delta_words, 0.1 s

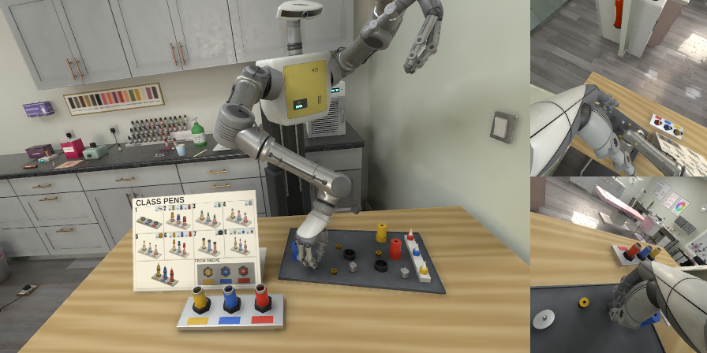R 77 561 618, 0 100 0, -81 0 -59, 12, tips 16 34 134, 26 62 135, 7 62 135, -11 44 65. L 252 7 604, -67 73 13, -52 -59 62, 104, tips 9 10 133, 25 -112 135, 6 -113 135, -11 -113 131. Base. Camera 593, -5 40 91, 99 12 0

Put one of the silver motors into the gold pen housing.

R left 4 up 17 near 4 close 12t501515496i497492497m500492497r500501497 L right 0 B500500500
